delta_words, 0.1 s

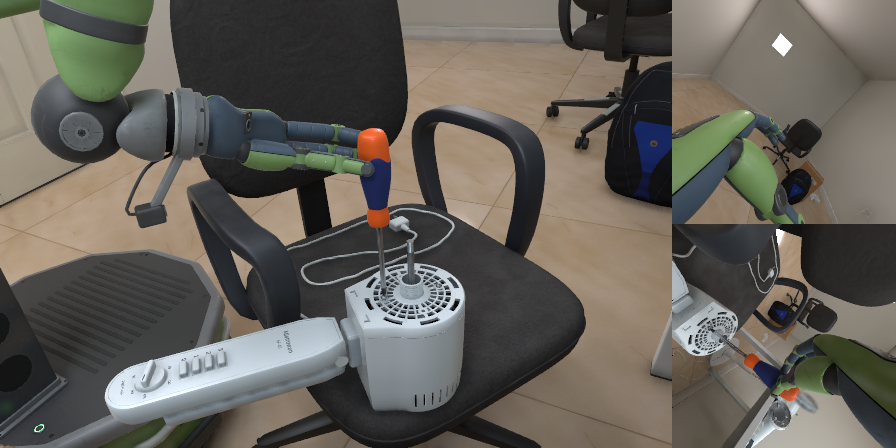R 1 219 481, 95 16 -27, 22 26 94, 21, tips 24 49 144, 21 87 145, 4 83 147. L -295 -27 1282, 96 27 -11, -15 12 -98, 118, tips 15 27 141, 23 -110 144, 6 -110 144. Camera 987, -5 52 86, 100 10 0

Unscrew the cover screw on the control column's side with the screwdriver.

R right 6 down 8 near 6 tipnear 1 ccw 21 tipleft 1 close 15t503535487i502478497m502485496 L right 0 tipaway 0
